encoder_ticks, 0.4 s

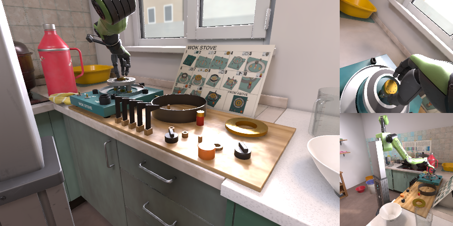R joints 12 29 71 -58 50, 515 -463 947, 0 -2 -100, 65 -76 1, 45, tips 15 17 124, 24 76 125, 6 76 125, -11 42 61. Torso joints 932. Base. Camera -389 -131 1097, 78 -52 -35, -56 -83 -2
2182,2376,2858,1386,2612,45,15,17,124,24,76,125,6,76,125,-11,42,61,932,0,0,2048

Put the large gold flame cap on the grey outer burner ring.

2004,2465,2997,1440,2700,44,15,17,124,24,76,125,6,77,125,-10,41,66,932,0,0,2048
